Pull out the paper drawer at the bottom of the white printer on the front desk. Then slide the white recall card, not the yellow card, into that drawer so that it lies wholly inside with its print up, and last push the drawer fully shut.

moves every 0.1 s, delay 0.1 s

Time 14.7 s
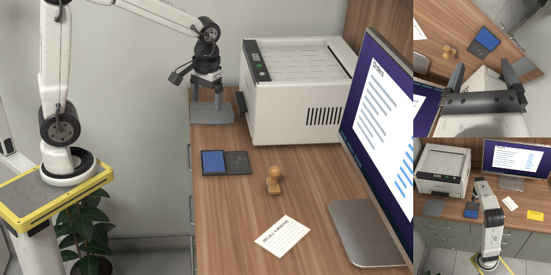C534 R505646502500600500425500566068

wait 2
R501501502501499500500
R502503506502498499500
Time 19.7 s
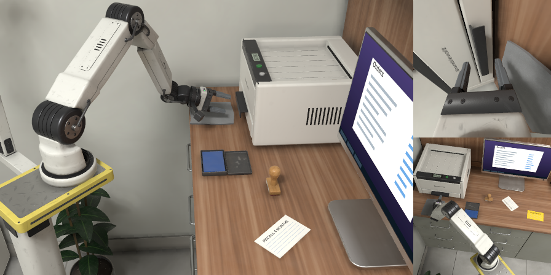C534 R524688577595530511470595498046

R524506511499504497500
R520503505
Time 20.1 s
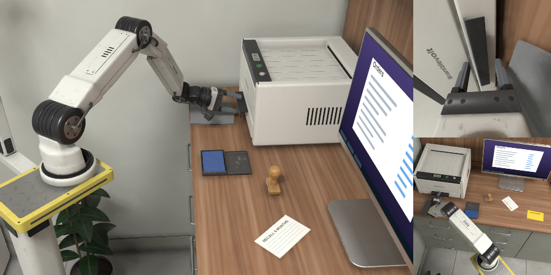C534 R533691582596526506474596498046

R504500500
hold
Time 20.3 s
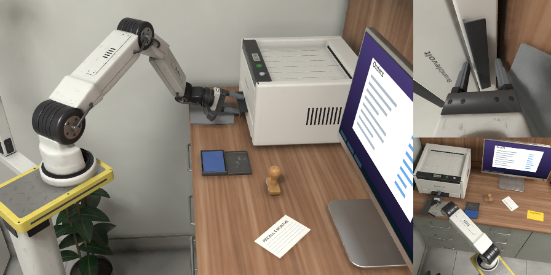C534 R534691582596526506474596498046

R500500500
R500500500500500499460
R500500500500500499460
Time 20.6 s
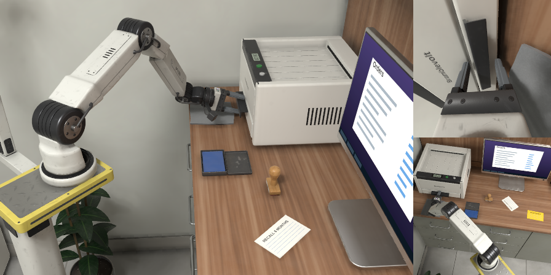C534 R535691582596526507474596498046

R500500500500500500465
hold
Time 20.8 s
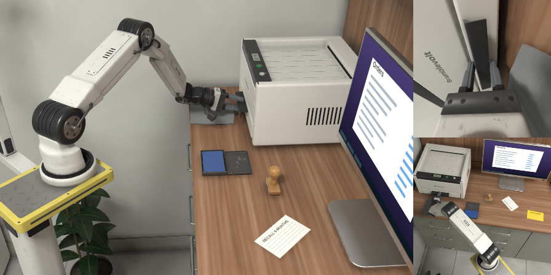C534 R535691582596526507475597498027

R497500500
R493500500
R483500499
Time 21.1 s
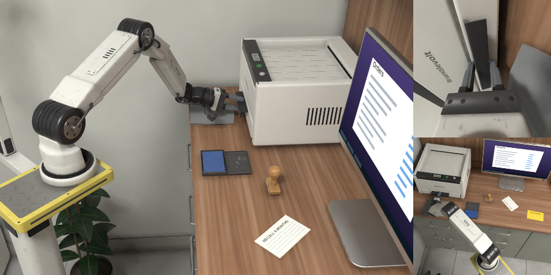C534 R534691582596525507475597498027

R469500498
R456500498
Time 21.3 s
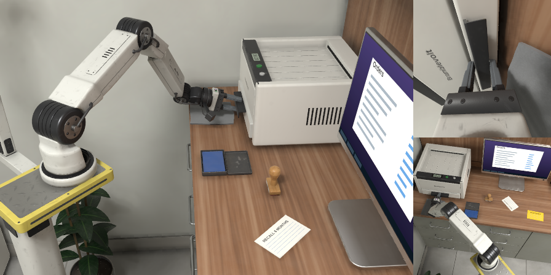C534 R532691581597525507475597498027

R448500497
R444500497
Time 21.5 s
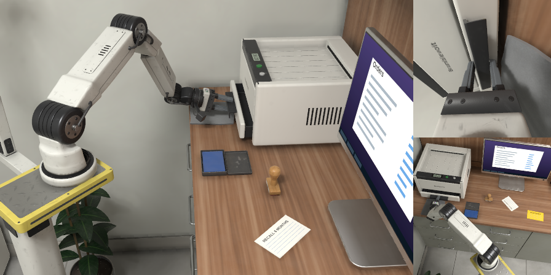C534 R523691581597525507475597498027

R443500497
R443500497
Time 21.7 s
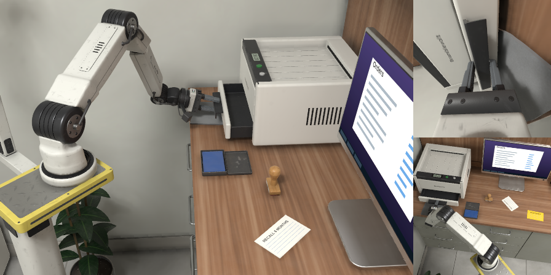C534 R511691580597525507475597498027

R443500497
R447500497
